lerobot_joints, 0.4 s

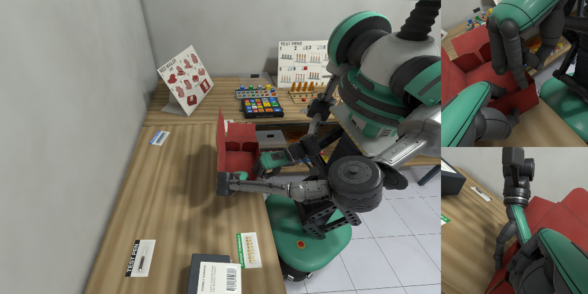R joints 8 0 -59 101 -43 -70 60, 400 114 82, 37 4 -93, 93 6 37, 0, tips 21 44 80, 17 48 124, 6 44 75, -10 40 66, -22 39 60. L joints 67 29 -92 55 121 -75 -82, 443 132 27, -30 7 -95, 22 97 0, 13, tips 20 -60 115, 22 -96 127, 4 -79 125, -17 -77 125, -30 -92 108. Torso joints 341. Base. Camera 565 583 713, -3 -72 -69, -100 5 -1
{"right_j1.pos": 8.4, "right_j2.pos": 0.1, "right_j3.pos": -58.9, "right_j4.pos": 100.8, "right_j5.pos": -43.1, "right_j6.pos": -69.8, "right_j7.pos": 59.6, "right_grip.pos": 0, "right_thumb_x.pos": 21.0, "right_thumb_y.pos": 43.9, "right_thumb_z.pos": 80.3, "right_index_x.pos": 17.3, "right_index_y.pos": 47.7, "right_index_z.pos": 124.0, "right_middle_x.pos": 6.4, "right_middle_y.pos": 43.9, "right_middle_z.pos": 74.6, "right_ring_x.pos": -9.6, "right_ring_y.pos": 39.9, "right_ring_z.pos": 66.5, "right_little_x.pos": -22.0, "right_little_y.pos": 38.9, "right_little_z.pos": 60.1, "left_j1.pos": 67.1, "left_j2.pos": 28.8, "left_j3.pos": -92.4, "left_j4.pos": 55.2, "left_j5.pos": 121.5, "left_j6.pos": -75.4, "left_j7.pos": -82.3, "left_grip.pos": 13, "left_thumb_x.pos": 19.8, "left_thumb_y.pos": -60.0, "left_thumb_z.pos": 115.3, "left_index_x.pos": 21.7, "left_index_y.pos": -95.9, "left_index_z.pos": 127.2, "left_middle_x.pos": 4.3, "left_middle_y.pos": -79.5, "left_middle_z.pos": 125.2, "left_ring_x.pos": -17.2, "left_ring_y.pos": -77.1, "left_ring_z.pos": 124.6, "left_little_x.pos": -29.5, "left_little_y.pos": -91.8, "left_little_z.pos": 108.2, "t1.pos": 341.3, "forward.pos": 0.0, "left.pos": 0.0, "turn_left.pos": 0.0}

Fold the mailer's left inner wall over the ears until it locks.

{"right_j1.pos": 8.6, "right_j2.pos": -0.1, "right_j3.pos": -58.3, "right_j4.pos": 103.4, "right_j5.pos": -41.5, "right_j6.pos": -71.5, "right_j7.pos": 56.5, "right_grip.pos": 0, "right_thumb_x.pos": 21.0, "right_thumb_y.pos": 43.9, "right_thumb_z.pos": 79.9, "right_index_x.pos": 17.1, "right_index_y.pos": 47.0, "right_index_z.pos": 124.5, "right_middle_x.pos": 5.7, "right_middle_y.pos": 43.6, "right_middle_z.pos": 75.0, "right_ring_x.pos": -9.7, "right_ring_y.pos": 39.6, "right_ring_z.pos": 66.7, "right_little_x.pos": -22.3, "right_little_y.pos": 38.9, "right_little_z.pos": 60.2, "left_j1.pos": 67.1, "left_j2.pos": 28.7, "left_j3.pos": -92.4, "left_j4.pos": 55.2, "left_j5.pos": 121.6, "left_j6.pos": -75.4, "left_j7.pos": -82.2, "left_grip.pos": 0, "left_thumb_x.pos": 18.7, "left_thumb_y.pos": -58.3, "left_thumb_z.pos": 114.6, "left_index_x.pos": 21.7, "left_index_y.pos": -91.3, "left_index_z.pos": 127.2, "left_middle_x.pos": 4.8, "left_middle_y.pos": -70.6, "left_middle_z.pos": 123.8, "left_ring_x.pos": -20.1, "left_ring_y.pos": -69.4, "left_ring_z.pos": 124.1, "left_little_x.pos": -26.3, "left_little_y.pos": -92.2, "left_little_z.pos": 108.0, "t1.pos": 341.5, "forward.pos": 0.0, "left.pos": -0.2, "turn_left.pos": 0.0}
